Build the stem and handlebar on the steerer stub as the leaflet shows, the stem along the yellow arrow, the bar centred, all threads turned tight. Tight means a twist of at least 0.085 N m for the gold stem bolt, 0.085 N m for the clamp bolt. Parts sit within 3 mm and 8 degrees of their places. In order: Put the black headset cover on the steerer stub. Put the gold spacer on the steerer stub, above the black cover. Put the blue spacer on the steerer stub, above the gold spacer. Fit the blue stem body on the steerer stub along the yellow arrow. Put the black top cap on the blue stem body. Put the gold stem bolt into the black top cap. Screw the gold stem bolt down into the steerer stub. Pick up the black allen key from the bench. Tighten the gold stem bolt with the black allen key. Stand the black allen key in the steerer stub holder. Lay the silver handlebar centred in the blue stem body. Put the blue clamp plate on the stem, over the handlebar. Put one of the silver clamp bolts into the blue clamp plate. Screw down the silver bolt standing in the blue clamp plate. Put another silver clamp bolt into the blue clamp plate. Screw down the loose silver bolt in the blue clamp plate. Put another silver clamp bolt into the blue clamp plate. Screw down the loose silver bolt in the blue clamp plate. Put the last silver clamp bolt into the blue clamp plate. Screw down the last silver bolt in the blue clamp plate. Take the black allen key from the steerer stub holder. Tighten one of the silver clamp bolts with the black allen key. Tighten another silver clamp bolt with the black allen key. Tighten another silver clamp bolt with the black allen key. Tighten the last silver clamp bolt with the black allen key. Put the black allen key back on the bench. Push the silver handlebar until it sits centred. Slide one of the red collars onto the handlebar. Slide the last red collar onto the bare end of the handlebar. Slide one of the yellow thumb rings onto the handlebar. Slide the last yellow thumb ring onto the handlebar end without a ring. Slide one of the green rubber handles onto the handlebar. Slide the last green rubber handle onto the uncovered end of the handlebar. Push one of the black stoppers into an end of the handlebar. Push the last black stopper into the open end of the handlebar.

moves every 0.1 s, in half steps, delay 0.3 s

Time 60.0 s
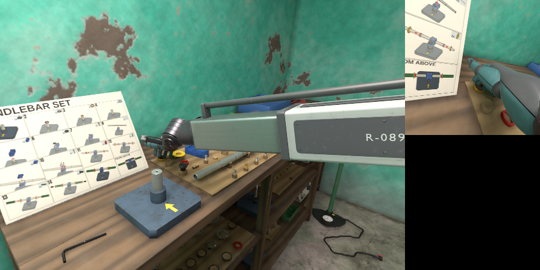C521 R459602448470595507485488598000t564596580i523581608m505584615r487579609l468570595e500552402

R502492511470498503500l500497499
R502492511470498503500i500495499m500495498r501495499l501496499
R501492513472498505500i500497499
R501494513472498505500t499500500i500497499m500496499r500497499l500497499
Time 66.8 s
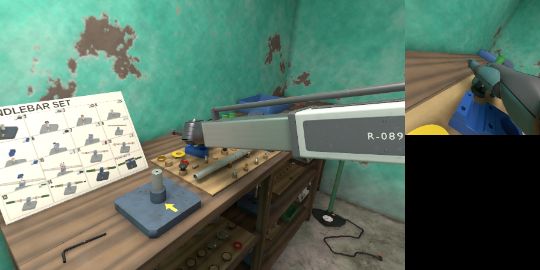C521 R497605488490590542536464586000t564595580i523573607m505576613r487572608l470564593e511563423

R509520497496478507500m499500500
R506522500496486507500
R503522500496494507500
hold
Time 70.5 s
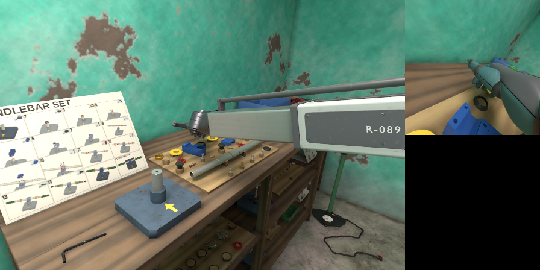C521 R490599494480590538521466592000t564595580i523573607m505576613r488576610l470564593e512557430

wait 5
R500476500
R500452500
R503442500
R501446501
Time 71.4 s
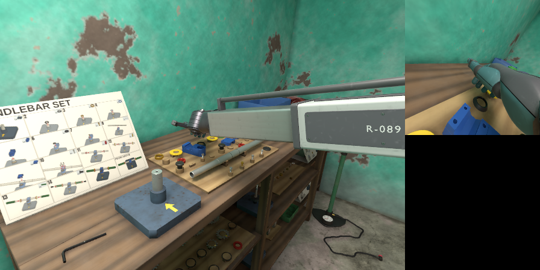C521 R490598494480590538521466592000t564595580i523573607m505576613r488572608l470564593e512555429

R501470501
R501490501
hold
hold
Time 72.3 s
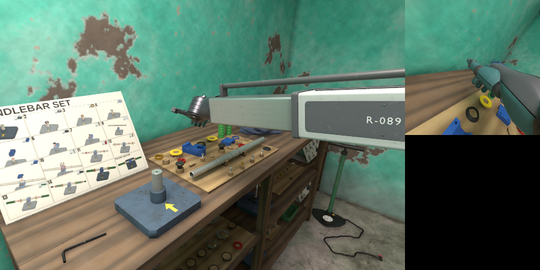C521 R490586494480590538521466592000t568591584i522576610m505574613r488571608l470564593e513546429

Rt446446514i496510500m502481484r503477478l508477482
Rt465469499i498505498m501492491r502489487l509486486
Rt488487496m500498496r501496493l506496492
Rt496493497l503499496
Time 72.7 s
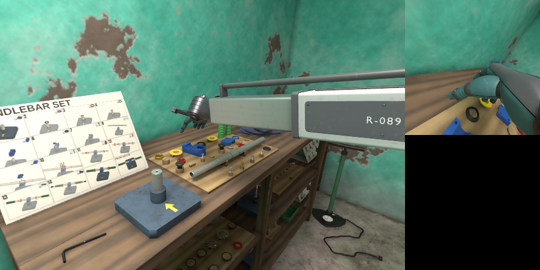C521 R490586494480590538521466592046t539510625i517600620m505541593r490538589l473541583e513546429

R501500501496498496500t498500498i500496501r500499497
R504502504489494488500t499506499i500493502
R508506506482488484500t499510500i499490503
R511506506478484482500t500511500i500492502l501500500
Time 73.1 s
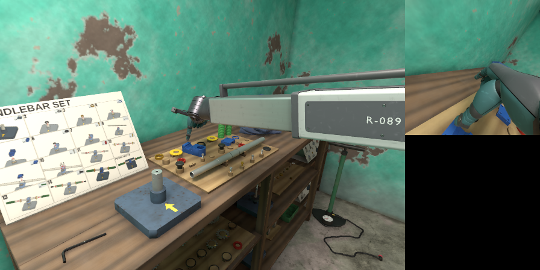C521 R490586494481591537520467592064t516491622i516603619m506537587r491532579l481533571e513545430

R511504506477482481500t500510497i500493500
R511506506478478482500t500511490i500491493
R510508505479476484500t500510487i500490488
R510506505479474487500t501510488i501490485
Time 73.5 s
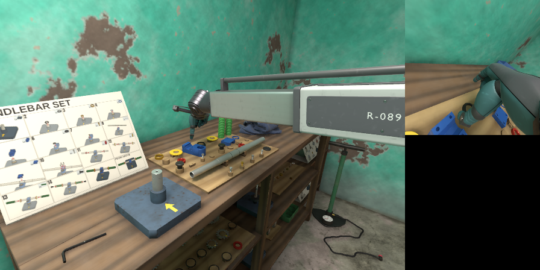C521 R492588494490597521506479598046t515503621i515592621m506537587r491531578l481533571e514540436

R513506505480472491500t501509492i502490489
R513506505482470492500t501510495i502490495
R513508505485468492500t501510497i501490499
R513508505487466495500t501511498i501490499
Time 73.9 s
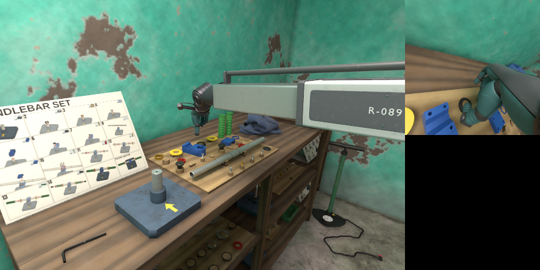C521 R494590494497600505485495599026t516517607i516579607m506537587r491531578l481533571e517537444

R513508505489466500500t501510499i501490499
R513508505490466501500t500508499i500495499
R513508502494466503500i500495500
R513508502496466504500t500498499i501495498m500499499r500500498l501500499
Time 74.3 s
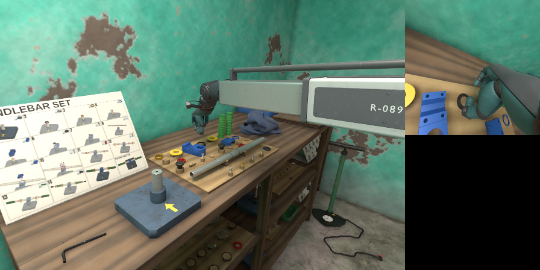C521 R497591494501600495460505592008t518529604i518567605m506537587r491531578l481533571e523536452

R513508502497466506500t500494500i500499500m500499500r500500499l501500500
R513508502501466507500t500498501i500499500
R514508500504466510500t500502500m500500501
R514506500505466511500t500507498i501493497m500500498r500499498l501500498
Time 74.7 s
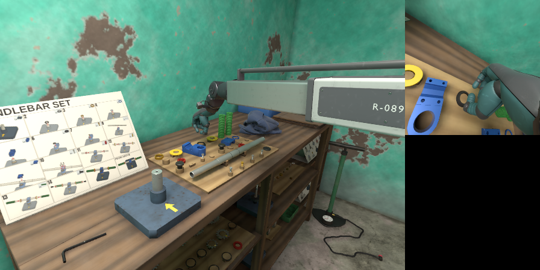C521 R499593494500600491438507578003t518531603i519561604m506536586r491531578l481532570e531537457

R514506500508468512500t500501500i500501500m500501500r500500501l501500500
R514508500512470513500t500501500i500500499r500500501
R514510500515472513500t500500501i499504501r500500501
R513514499516472515500
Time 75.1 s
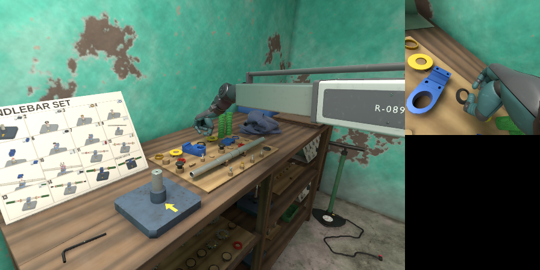C521 R502595494494600495420498559000t517534603i519558603m506536586r491531577l482532569e539541461

R511518500515476513500
R510522502510482510500
R506520500505490506500
R503510500503496503500
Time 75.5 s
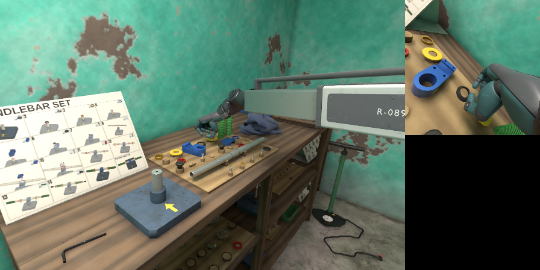C521 R504597495484598506410483541000t517534604i518562604m506537587r491531579l482532570e548547461

hold
hold
R500510500
R499520501
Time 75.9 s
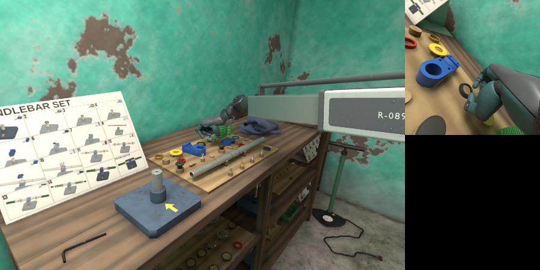C521 R504600495480598507409479536000t517534604i518562604m506537587r491531579l482532570e550551462

R500524503497498500500
R500524503
R500520500
R500514500
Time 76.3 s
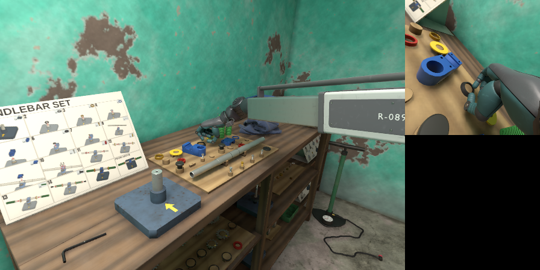C521 R504603495480598506409479535000t517534604i518562604m506537587r491531579l482532570e549553463

R500508500
Rt500501500i500499500
Rt500504501i500496500
Ri501496500
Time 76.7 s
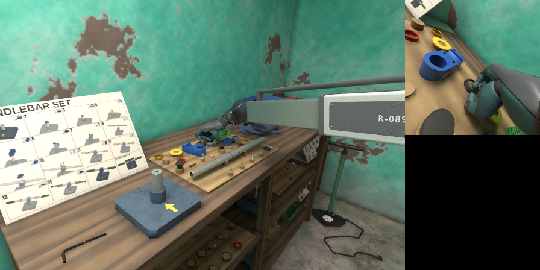C521 R504606495481598506409480535000t517535603i518562604m506537587r491531579l482532570e549556463

Ri501496499
Rt501504500i501495499
hold
Ri499500500
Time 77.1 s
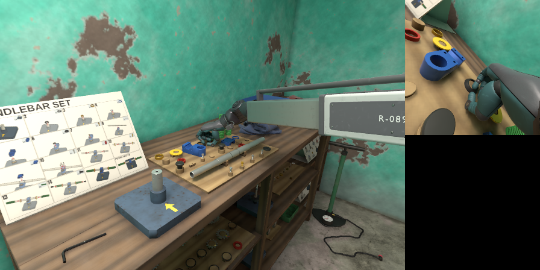C521 R505606495481598506409480535000t517537604i519558604m506537587r491531579l482532570e549556463

Rt500503499
Rt500500499i500498499m500499500r500500499
Rt501501498i501495498m500498497r500499497l501500498
Rm500498496r500499496l501499497
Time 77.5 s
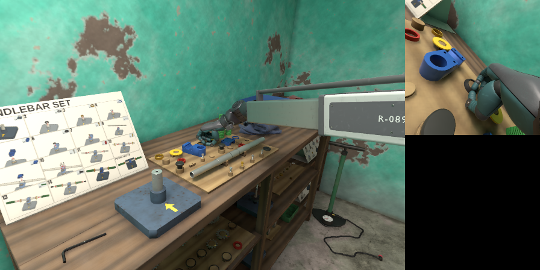C521 R504606495481598506409480535000t517539604i519556603m506537587r491531579l482532570e549556463

Rt501503498m500498496r500499496l501499497
Rm500499496r500499496l501500497
Rt500503499l501500498
Rr500500497
R501504501501500501500
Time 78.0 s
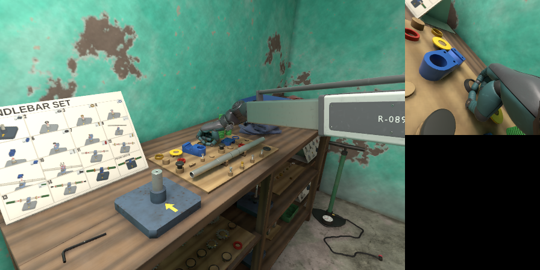C521 R504606495480598506409479535000t518539603i520555602m506534582r492530574l482531566e549556463

R501502501501500504500
R503500500501500507500
R503498500504500507500
R503498500503500506500m500500499r500500498l501500500
R504498499501500504500
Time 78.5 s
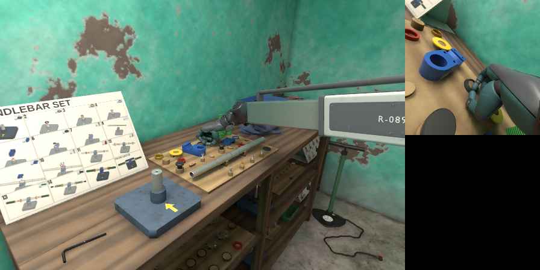C521 R504606495478597507409477535000t518539603i520555603m506534581r492530573l482531565e550557463

R507498499501500504500t500502499i501494496m500499498l501500499
R507498499t500503498i501494496m500499498r500500497l501500499
R509498497t501504498i502493495m500499497r500500496l501500498
R507498499t501504498i502493495m500499497l501500498
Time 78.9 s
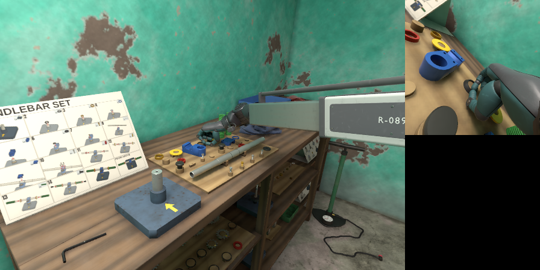C521 R504606495474596508410473535000t518541602i520555603m506534580r492530572l483531565e552558462

Rt501502499i501494496r500500496
Rt500503499i499495497
Rt500504499i499495497m500500499l501500500
Rt500502500i500497498m501499496r499499496l501500497
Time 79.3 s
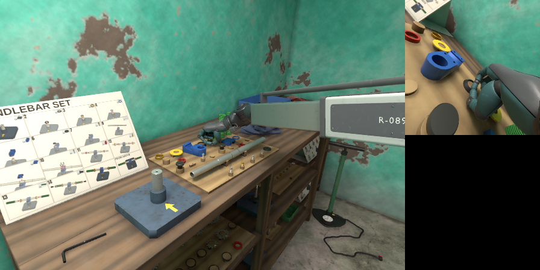C521 R506605494473596509410472535000t518542602i522552602m506533577r492530569l483531562e553558461

Rt500500501i500499499m501500497r499500497l501500499
Rm500501500r499500499l501500501
R499500501499500499500m500501503r500500502l501500503
R496502501499500496500m500501504l501500503
R494504503499500493500m500500503r500500501l501500503
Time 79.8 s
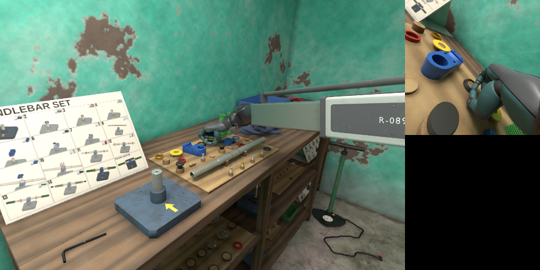C521 R506605494473596509410472535000t517541603i520553602m507532573r492529566l483531559e553558461

R493504504499500493500
R494504503t500499500i500501500m500500502r499501501l500500502
Rt500496500i499506502m499501504r499501503l500500504
Rt500493501i498511504m499501506r499500505l500500505
